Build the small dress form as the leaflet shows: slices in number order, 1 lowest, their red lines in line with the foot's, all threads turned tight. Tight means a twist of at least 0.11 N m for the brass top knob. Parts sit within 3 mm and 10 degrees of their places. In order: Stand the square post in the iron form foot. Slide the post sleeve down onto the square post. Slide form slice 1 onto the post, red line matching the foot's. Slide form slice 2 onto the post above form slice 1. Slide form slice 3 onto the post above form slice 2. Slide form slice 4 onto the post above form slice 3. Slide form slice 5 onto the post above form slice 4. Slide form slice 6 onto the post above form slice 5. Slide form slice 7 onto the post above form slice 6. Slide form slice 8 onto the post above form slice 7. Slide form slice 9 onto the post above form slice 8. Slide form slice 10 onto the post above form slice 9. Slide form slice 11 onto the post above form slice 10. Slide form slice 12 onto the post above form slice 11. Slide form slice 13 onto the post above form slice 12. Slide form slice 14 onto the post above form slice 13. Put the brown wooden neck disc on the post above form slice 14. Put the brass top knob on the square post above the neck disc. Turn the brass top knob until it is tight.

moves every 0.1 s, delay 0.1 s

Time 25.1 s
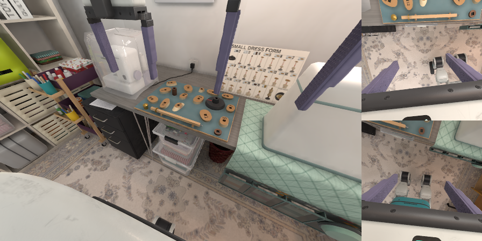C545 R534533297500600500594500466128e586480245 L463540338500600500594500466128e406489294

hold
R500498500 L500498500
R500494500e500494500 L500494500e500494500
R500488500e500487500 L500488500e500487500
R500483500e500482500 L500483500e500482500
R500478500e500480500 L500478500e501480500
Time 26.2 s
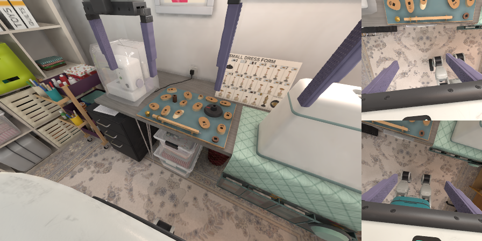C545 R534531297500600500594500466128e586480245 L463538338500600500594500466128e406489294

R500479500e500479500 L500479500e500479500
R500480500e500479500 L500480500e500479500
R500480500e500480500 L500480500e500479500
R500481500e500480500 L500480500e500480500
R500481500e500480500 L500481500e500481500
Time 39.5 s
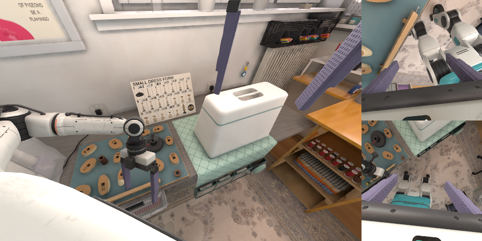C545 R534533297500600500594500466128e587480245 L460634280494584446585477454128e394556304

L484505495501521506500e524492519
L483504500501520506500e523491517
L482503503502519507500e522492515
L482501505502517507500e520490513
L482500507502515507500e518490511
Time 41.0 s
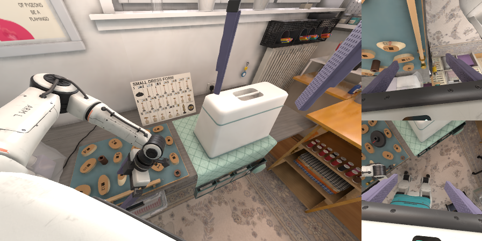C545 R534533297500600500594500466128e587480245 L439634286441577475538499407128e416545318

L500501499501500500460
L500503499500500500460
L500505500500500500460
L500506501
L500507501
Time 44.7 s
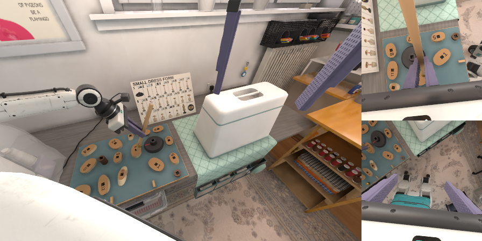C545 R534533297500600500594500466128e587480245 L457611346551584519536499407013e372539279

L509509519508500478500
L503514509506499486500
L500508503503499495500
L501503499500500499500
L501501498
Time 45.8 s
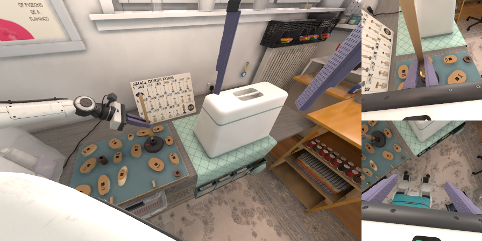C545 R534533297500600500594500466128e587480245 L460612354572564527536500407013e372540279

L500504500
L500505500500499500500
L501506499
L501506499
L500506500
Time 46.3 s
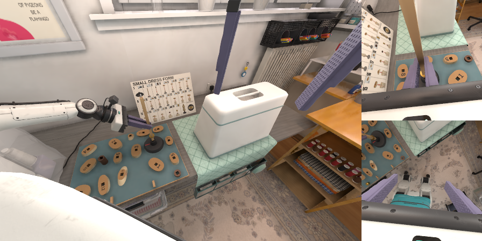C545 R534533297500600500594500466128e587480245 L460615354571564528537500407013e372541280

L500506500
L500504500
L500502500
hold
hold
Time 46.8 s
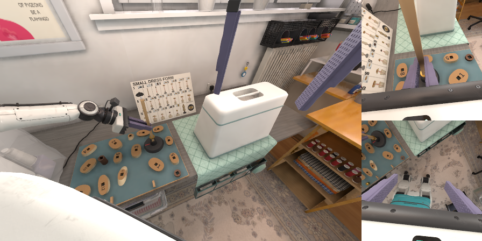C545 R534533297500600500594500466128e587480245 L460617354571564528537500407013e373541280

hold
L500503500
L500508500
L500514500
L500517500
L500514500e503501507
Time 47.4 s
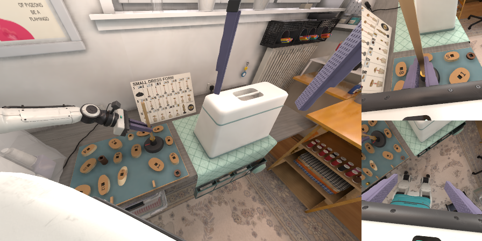C545 R534533297500600500594500466128e587480245 L460623354571564528537500407013e374542282

L500509500500500501521e503499506
hold
hold
hold
hold
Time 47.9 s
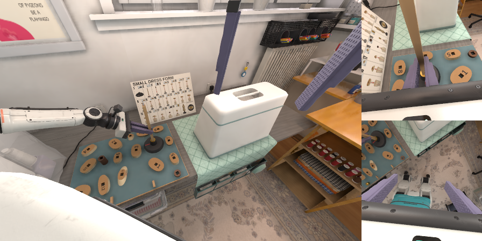C545 R534533297500600500594500466128e587480245 L460625354571565528537500407030e374542284

hold
hold
hold
hold
hold
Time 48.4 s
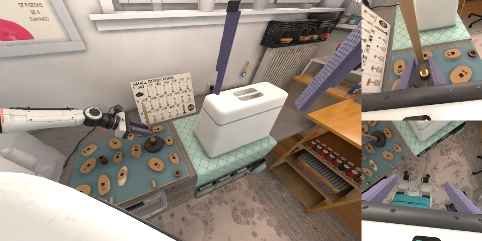C545 R534533297500600500594500466128e587480245 L460625354571565528537500407034e374542284

hold
hold
hold
L496498498
L489494495500501500500
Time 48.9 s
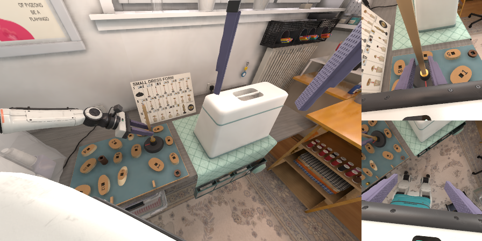C545 R534533297500600500594500466128e587480245 L460625354571565528537500407034e374542283

L480490492500502500500
L473491489499505501514
L467504483499515504500
L462517479499526507500
L459522477500533508500
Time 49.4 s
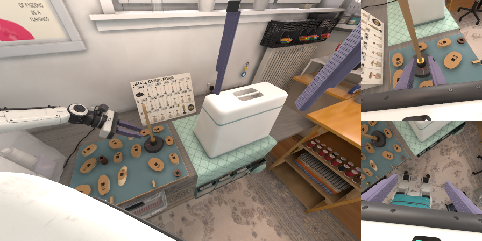C545 R534533297500600500594500466128e587480245 L444625346571569511514501401042e371541278

L456521476501537508500
L453518474503538509500
L451515474504538509500
L449515474504537509500e508500513
L448514476505537509500e506498509
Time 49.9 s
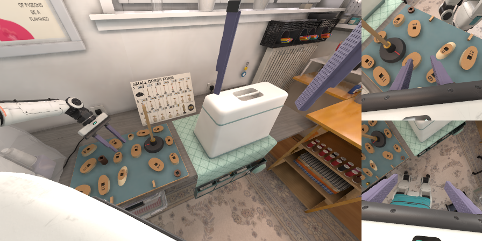C545 R534533297500600500594500466128e587480245 L417634332552580470446504416048e376543287

L452511480505534508500
L459510482503529507500
L471508488502521505500
L483505493501513504500
L492502497
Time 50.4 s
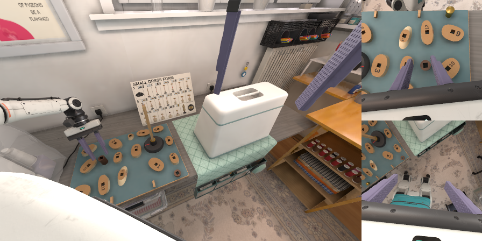C545 R534533297500600500594500466128e587480245 L398639323526586457414500449048e377542288

hold
L500500500500500500500
hold
L500501500
L500503500
L500507500
L500513500
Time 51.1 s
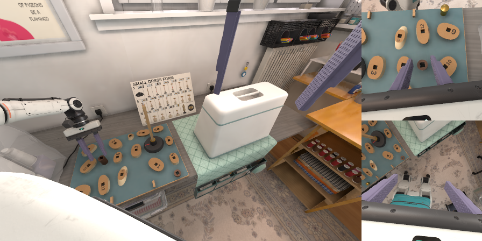C545 R534533297500600500594500466128e587480245 L398639323525586456413500450048e377543288

L500519501
L500521500
L501520500
L500515500
L499509500501500500493
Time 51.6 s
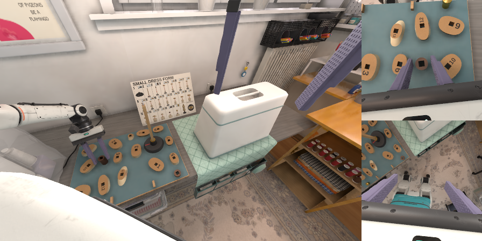C545 R534533297500600500594500466128e587480245 L398650323525586456413500450048e381547293

L500504500
hold
hold
L500500501500500500493
hold
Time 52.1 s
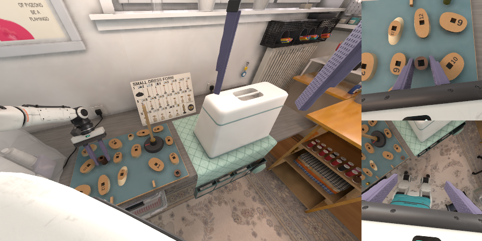C545 R534533297500600500594500466128e587480245 L398652323525587457413500450034e381547293

L500500500500500500493
hold
L500498500500500500493
L500492500
L501484500500499500500
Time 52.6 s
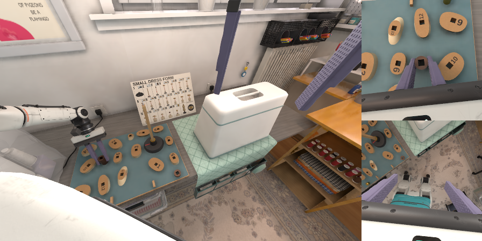C545 R534533297500600500594500466128e587480245 L398651323525587457413500450031e381547292

L505475502500493500500
L511469504499486500500
L518467507499476500500
L524467511500467499500
L526468513500463499500
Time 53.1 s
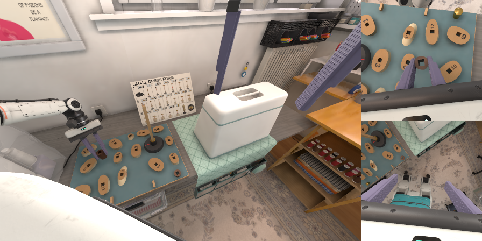C545 R534533297500600500594500466128e587480245 L403638325533587463426499432031e375542285

L526468513500463499500
L526468513500463499500
Re500500500 L524468514499463499500e489501466
L523468514499463499500
L523469514500462499500
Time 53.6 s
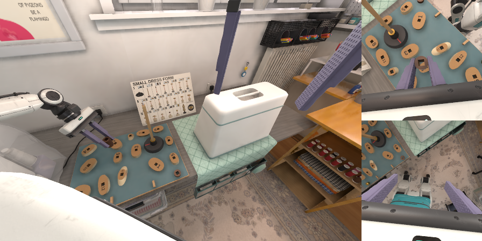C545 R534533297500600500594500466128e587480245 L418618334550587498496500400031e366540263

L522469513500462499500
L521468514499463499500
L520469513499464499500
L519470512500464499500e501499501
L519470512500464499500e503501512
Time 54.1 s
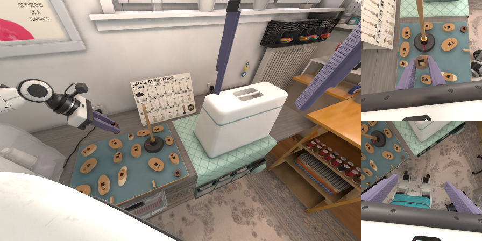C545 R534533297500600500594500466128e586480245 L429600341539587531562500422031e365539256

L519469512499465499500
L518469512499464499500
L518470511500463499500
L518469510500462500500
L518469509500462500500
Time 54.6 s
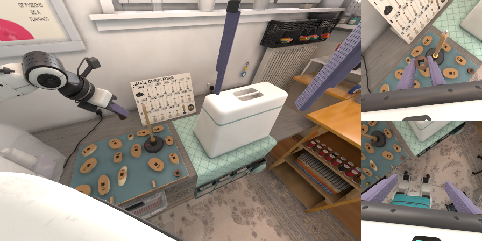C545 R534533297500600500594500466128e587480245 L440583348510587549598500480031e372536279

L516472508500466499500
L513476506500471499500e536482544
L510482504500478500500
L506488502500486500500
L503495501500494500500
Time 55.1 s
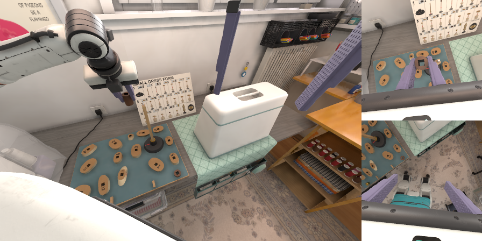C545 R534533297500600500594500466128e586480245 L447570351483586547594500533031e388529301

hold
L500500500500500500500
hold
hold
L504501502
L509502504
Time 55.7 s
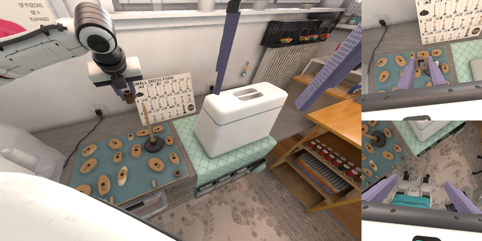C545 R534533297500600500594500466128e587480245 L448569351482586547593500536031e390529302

L517503507
L523504510
L520507508
L512510505
L505511502
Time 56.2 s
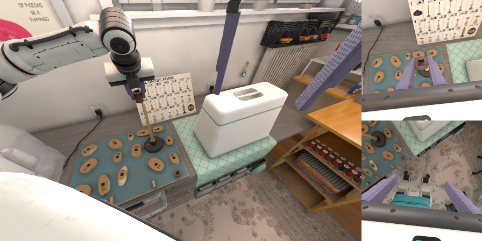C545 R534533297500600500594500466128e586480245 L457572355481587547593501536031e397529308

L501512500
L500513500
L500513500
L500520500500499500500
L500529500
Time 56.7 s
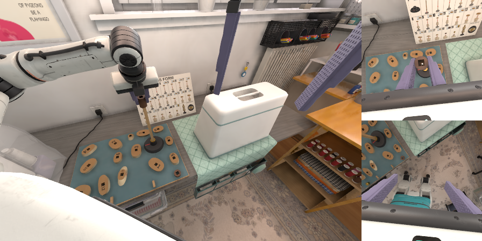C545 R534533297500600500594500466128e587480245 L458579356482586547593500536031e397532309

L500536500
L500538500e498510499
L500539500
L500539500
L500540499
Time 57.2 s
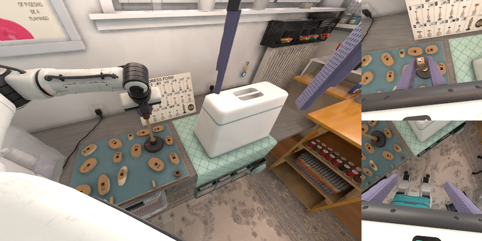C545 R534533297500600500594500466128e586480245 L458599356481586547593500537031e397539309

L500540500
L500540500
L500540500e503512501
L500539500
L500539500
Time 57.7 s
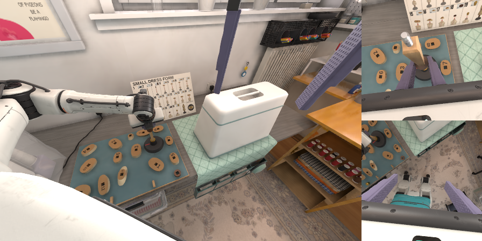C545 R534533297500600500594500466128e587480245 L458622356481586547593500537031e399547309

L500537499
L501532499
L500522500
L500513500500501500521
L500506500
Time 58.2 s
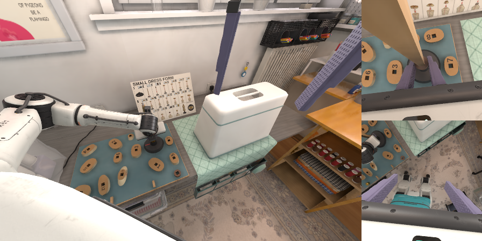C545 R534533297500600500594500466128e587480245 L458639356481586547593500537031e402554310

hold
hold
hold
hold
hold
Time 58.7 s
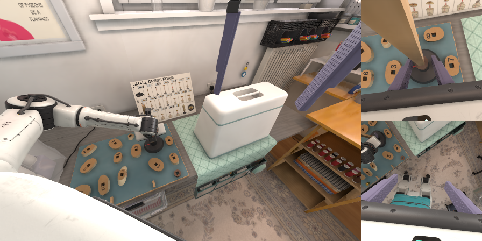C545 R534533297500600500594500466128e587480245 L458640356481586547593500536052e402554310

hold
L501497496
L503495492500499500500
L506492485500498500500e503496503
L509490477500497500517
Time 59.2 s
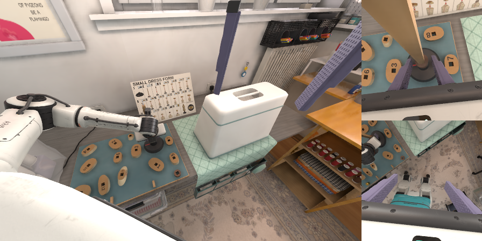C545 R534533297500600500594500466128e587480245 L459639353481586547593500537052e402554310

L509494471500491500500
L508501466500484500500
L508509462500476500500
L507514460499471500500e533522508
L506514463499473500500
